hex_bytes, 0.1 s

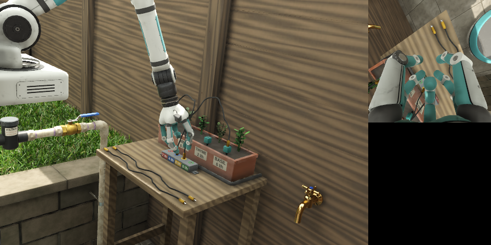R 35 475 1206, 32 94 -10, -70 31 65, 34, tips 0 -36 147, 35 -12 147, 10 15 146, 13 -17 93, -17 -6 146. Camera 1432, 3 31 95, 100 -10 0

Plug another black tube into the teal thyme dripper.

8347BC850866848749C85800800800800800800800800800800800800800800800
